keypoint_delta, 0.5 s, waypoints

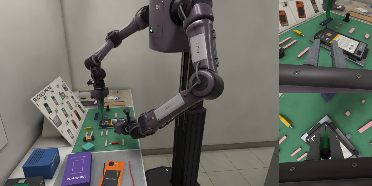R -239 459 1016, 0 100 0, 51 0 86, 14. L -128 472 860, -58 21 78, 80 0 60, 20. Base. Camera 562, 0 34 94, 100 0 0

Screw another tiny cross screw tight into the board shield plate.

R503502503496499529502499469 L500500500
